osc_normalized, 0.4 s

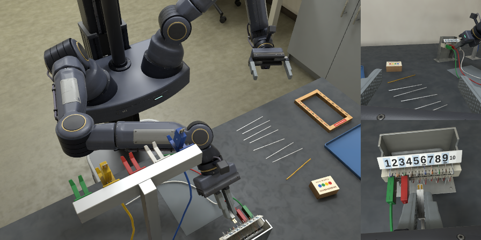R 709 -7 114, 72 -1 -69, 0 -100 0, 9. L 395 401 176, 88 -48 -7, -48 -88 1, 110. Base. Camera 986 -323 936, -57 34 -75, 51 86 0

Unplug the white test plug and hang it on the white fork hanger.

[-0.284, -0.126, 0.260, -0.001, -0.151, 0.001, 1.00, 0.002, 0.000, -0.001, 0.000, 0.000, 0.000, -1.00, 0.000, 0.000, 0.000]
